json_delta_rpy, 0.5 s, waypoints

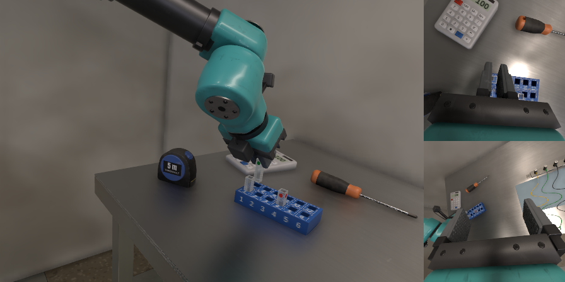R 684 -392 345, 78 6 -63, -10 -97 -23, 94. L 812 -86 84, 69 16 -71, 22 -98 0, 12. Camera 383 -448 284, 61 73 -31, 78 -61 10

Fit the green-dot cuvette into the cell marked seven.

{"right": {"position": {"x": 0.0, "y": 0.0, "z": 0.1}}, "left": {"position": {"x": 1.1, "y": 0.1, "z": -8.3}, "rotation": {"roll": 0.0, "pitch": -0.1, "yaw": 0.0}, "grip": 0.10}}
